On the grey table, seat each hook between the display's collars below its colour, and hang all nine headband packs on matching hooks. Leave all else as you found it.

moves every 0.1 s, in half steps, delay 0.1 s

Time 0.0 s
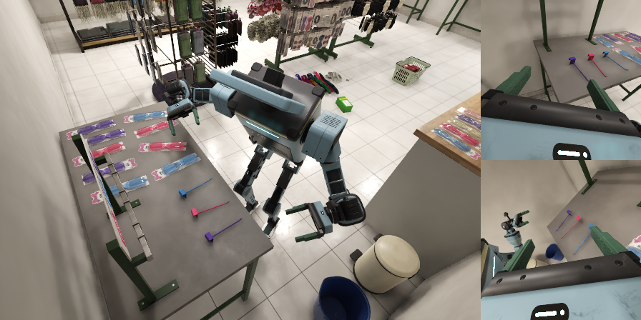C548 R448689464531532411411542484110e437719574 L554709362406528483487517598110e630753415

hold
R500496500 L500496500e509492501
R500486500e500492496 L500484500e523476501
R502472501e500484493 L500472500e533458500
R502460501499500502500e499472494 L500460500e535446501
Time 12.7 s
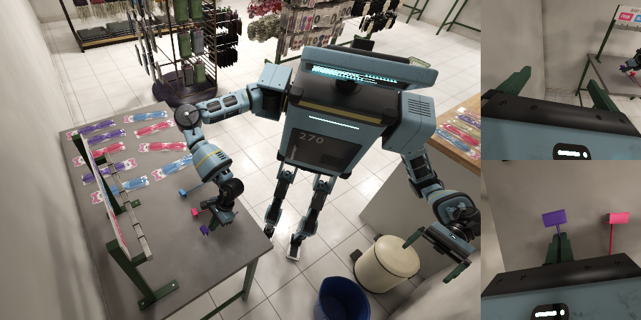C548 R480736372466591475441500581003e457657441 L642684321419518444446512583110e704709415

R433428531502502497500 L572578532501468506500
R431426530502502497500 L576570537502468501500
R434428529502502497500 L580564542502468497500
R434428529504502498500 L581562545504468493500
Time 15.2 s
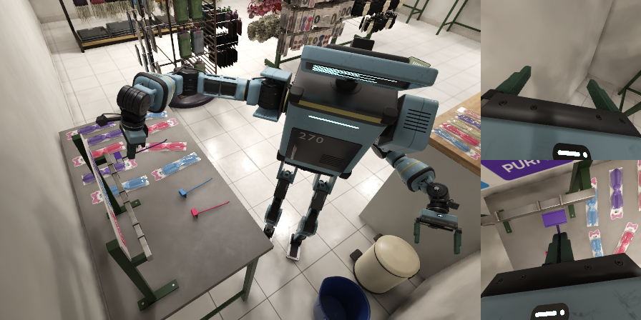C548 R413665399474595486446498584003e452638475 L687717348466528410410519539110e683709471

R475516479e500494478
R480514487
R488514492
R495512497
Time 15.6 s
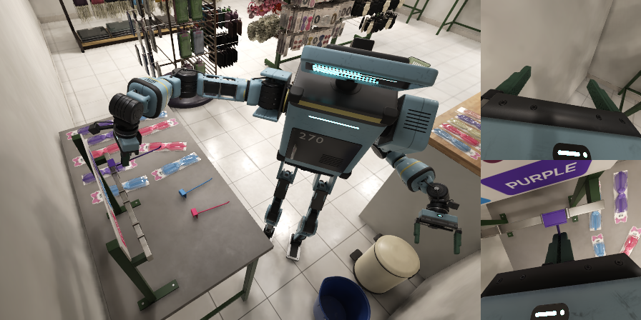C548 R408669395475596485446499584003e452636471 L687717348466528410410519539110e683709471

R498514499
R500518500
R500520500
R500518500
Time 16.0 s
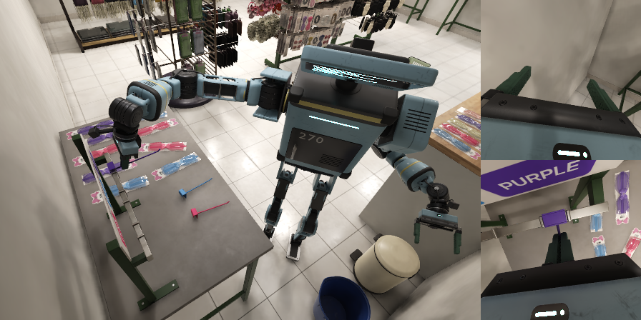C548 R407673394474595485446499584003e452637471 L687717348466528410410519539110e683709471

R500512500
hold
hold
R500500500
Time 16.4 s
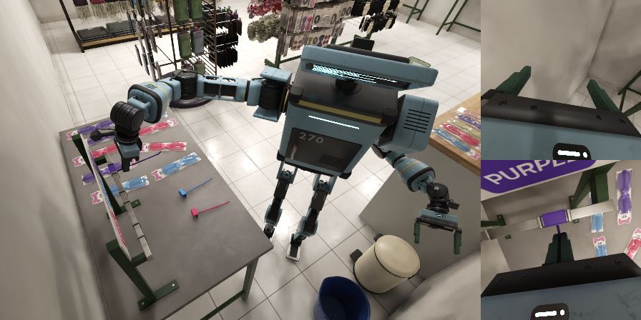C548 R407675394474595485446499584003e452638471 L687717348466528410410519539110e683709471

hold
R500500500501500498523
hold
R500500500500500500500
hold
R500498500500500500540
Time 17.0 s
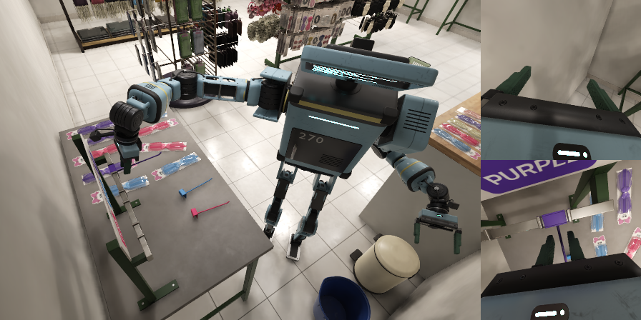C548 R407675394475596485446499584026e452638471 L687717348466528410410519539110e683709471

R503484502
R513470506499500502500
R535482523
R556504538497502501500
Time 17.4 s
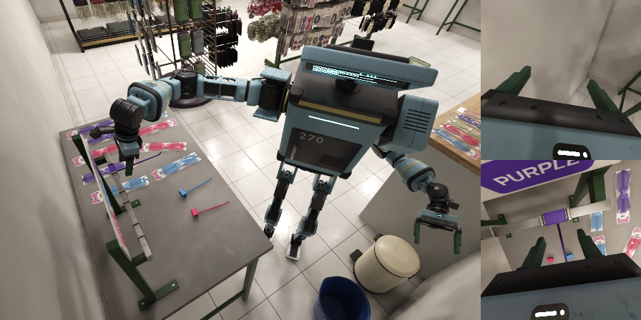C548 R408672395474595485446499584066e452637472 L687717348466528410410519539110e683709471

R569528549497502501500
R573546549497502501500
R577556547497504501500
R577558542497504501500
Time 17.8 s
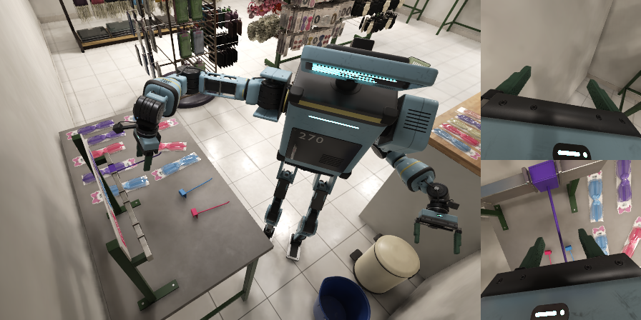C548 R422677404473595483447500585066e453641486 L687717348466528410410519539110e683709471

R579560532499502502500
R580562520499502502500
R581562504499502502500
R580564494501502503500
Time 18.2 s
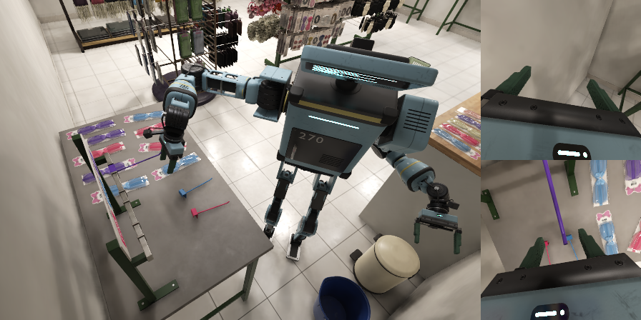C548 R439689410470594482449500586066e456645497 L687717348466528410410519539110e683709471

R578566486500502504500
R573568483498504503500
R570570480498504503500
R568572479498502503500
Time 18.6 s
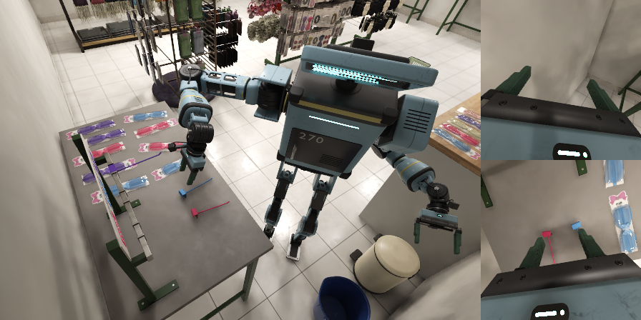C548 R456704408467593482451499587066e454645491 L687717348467528410410519539110e683709471

R566576478498502503500e487508428
R561576479498504503500e491510418
R552572481498504503500
R546572484499502502500
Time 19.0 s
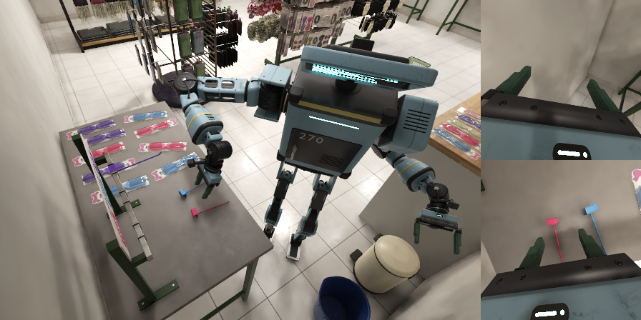C548 R470720403464591482453499589066e452647476 L687717348467528410410519539110e684709471

R523558486497502501500
R501540491
R495520497
hold
